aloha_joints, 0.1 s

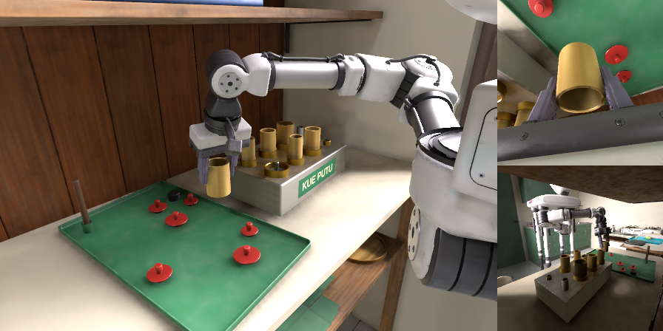R joints 56 106 -75 122 93 -89 73, 690 47 141, 32 -3 -95, 9 100 -1, 51. Torso joints 528. Base. Camera 154 345 420, 75 -53 -40, -59 -81 -3
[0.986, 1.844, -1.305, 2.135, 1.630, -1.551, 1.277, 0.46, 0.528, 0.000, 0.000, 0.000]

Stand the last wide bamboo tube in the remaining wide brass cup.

[1.109, 1.829, -1.240, 2.134, 1.666, -1.581, 1.160, 0.38, 0.529, 0.000, 0.000, 0.000]
